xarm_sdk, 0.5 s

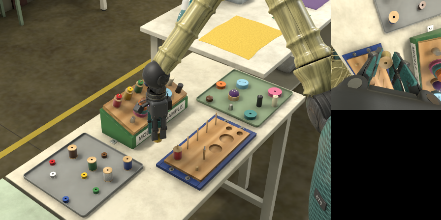R 536 -498 136, 0 0 -100, 8 -100 0, 29. Base. Camera 794 785 1204, -18 -78 -60, -98 22 0
arm.set_servo_cartesian([535.5, -498.1, 136.1, -179.9, -0.1, 4.5])
arm.set_gripper_position(217)
base.move(0.0, 0.0, 0.0)

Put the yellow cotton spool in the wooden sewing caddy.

arm.set_servo_cartesian([437.1, -508.9, 130.9, -179.9, 0.5, 5.6])
arm.set_gripper_position(5)
base.move(-0.1, 0.0, 0.0)
